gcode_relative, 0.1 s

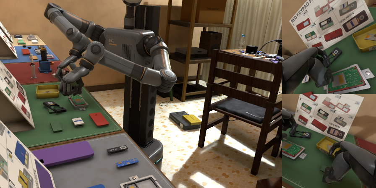R 502 -27 47, 11 32 -94, 88 -47 -5, 23, tips 17 20 107, 26 73 109, 6 44 75, -13 40 66. L 629 140 48, 3 -1 -100, -97 25 -4, 2, tips 17 -33 107, 25 -59 109, 6 -44 75, -13 -41 66. Base. Camera 1321 948 450, -79 -52 -34, -56 82 6

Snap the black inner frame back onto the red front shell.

T1 G91 G1 X0.0 Y0.0 Z0.0 A0.0 B0.0 C0.0 S22.8
T2 G91 G1 X10.8 Y-2.3 Z-1.4 A-0.9 B-0.7 C3.4 S25.4
T2 M100 (thumb) -0.2 5.2 -1.6
T2 M100 (index) 0.6 -5.4 -0.1
